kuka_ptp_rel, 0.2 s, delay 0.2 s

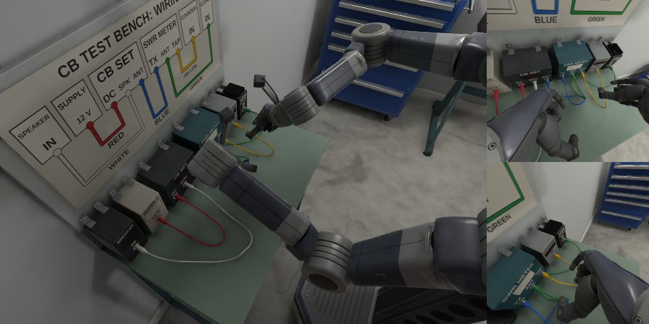R joints 15 72 -93 84 35 -94 167, 580 -59 999, 53 31 -79, 17 -95 -26, 37, tips 15 11 113, 15 83 114, 7 44 74, -10 40 66, -22 39 60. L joints 5 40 -5 78 35 -103 28, 531 83 1016, -42 -58 -69, -88 8 47, 37, tips 15 -11 113, 15 -83 114, 6 -44 74, -10 -40 66, -22 -39 60. Torso joints 670. Base. Camera 326 457 1602, 29 -53 -80, -88 -47 -1

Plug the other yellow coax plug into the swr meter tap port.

R: PTP_REL {A1 0.23, A2 0.09, A3 -0.11, A4 0.77, A5 -0.25, A6 -0.34, A7 0.07}
R: GRIP(36.8)
L: GRIP(37.6)
